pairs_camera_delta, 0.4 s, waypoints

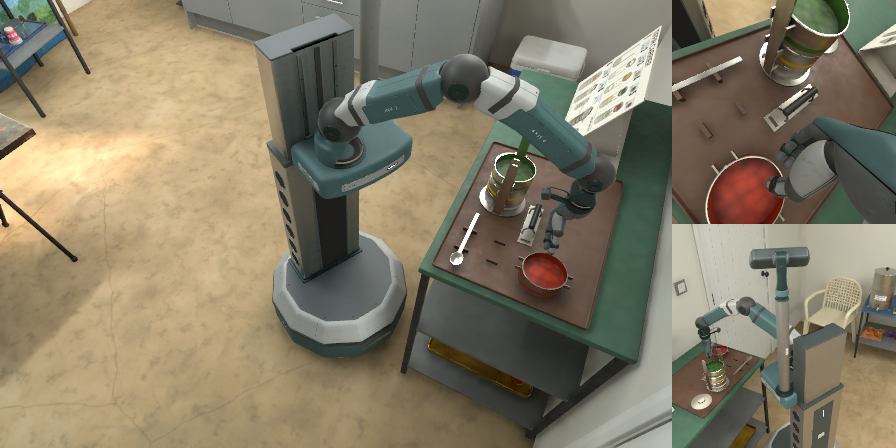R 543 59 1145, -17 94 29, 28 -24 93, 23, tips 15 28 124, 21 65 125, 4 66 125. Base. Camera 1841, -4 -61 -79

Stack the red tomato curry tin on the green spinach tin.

position x=+1 y=+19 z=+26 rotation rx=+0.0 ry=-0.1 rz=+0.0 grip=-11 thumb thumb_x=+0 thumb_y=+6 thumb_z=-1 index index_x=+0 index_y=-7 index_z=+0 middle middle_x=+0 middle_y=-6 middle_z=+1
